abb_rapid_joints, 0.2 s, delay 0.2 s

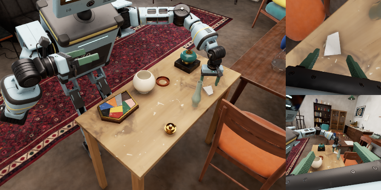R joints 90 40 -14 104 -56 73 -44, 470 -167 1260, 4 100 -7, 94 -2 34, 110. L joints 127 56 -120 69 -76 70 -32, 568 495 828, 0 0 -100, -66 -75 0, 77. Torso joints 385. Base. Camera 1126 -442 1725, -56 45 -70, 62 78 0
T_ROB_R: MoveAbsJ [90.1,39.8,-13.5,104.3,-56.5,73.0,-44.2], vmax, fine, tool0;
T_ROB_R: g_MoveTo 110.0;
T_ROB_L: MoveAbsJ [127.3,56.0,-120.5,69.0,-76.4,70.2,-32.4], vmax, fine, tool0;
T_ROB_L: g_MoveTo 77.1;
Set_torso [385.3];
Set_base [0.0,0.0,0.0];

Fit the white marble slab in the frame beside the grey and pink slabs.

T_ROB_L: MoveAbsJ [126.3,55.9,-120.4,68.5,-76.3,69.5,-32.6], vmax, fine, tool0;
